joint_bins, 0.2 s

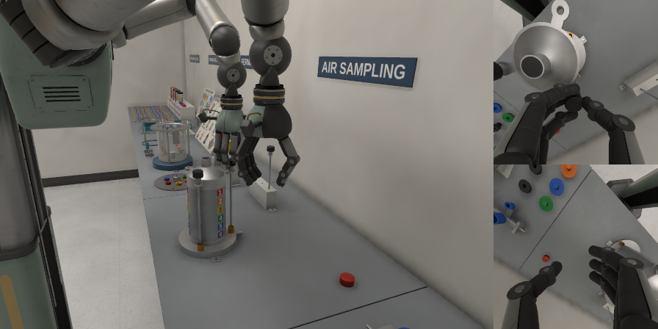R joints 120 55 -120 131 -76 9 28, 411 -262 296, 1 0 -100, -70 71 -1, 42, tips 0 -31 145, 23 29 147, 0 29 147, -23 28 146. L joints 113 7 -117 112 -60 12 60, 421 1 248, 0 0 -100, 67 74 0, 20, tips 0 17 144, 23 -3 142, 0 -21 147, -23 -2 142. Torso joints 856. Base. Camera 152 -817 527, 34 88 -32, 93 -36 2

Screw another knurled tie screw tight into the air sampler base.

129 128 128 128 128 129 128 85 128 128 128 128 128 128 128 128 128 128 128 128 137 123 118 128 140 133 44 11 128 128 128 128 128 128 128 128 128 128 128 128 127 128 128 128
